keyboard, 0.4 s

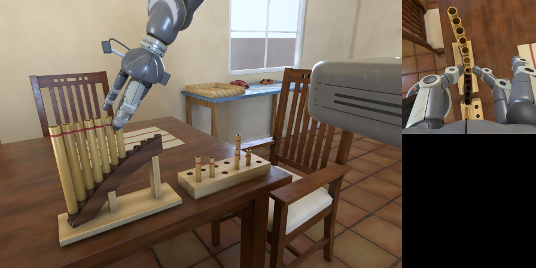R -203 147 575, -49 85 -16, -33 -1 94, 16, tips 0 -23 176, 30 100 174, 0 17 178, -30 95 176. Camera 402, -1 32 95, 100 3 0

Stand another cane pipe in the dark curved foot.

> d23 r20 w11 e3 z19 thumb 0 -7 0 index 0 16 -10 middle 0 11 0 ring 0 22 -14
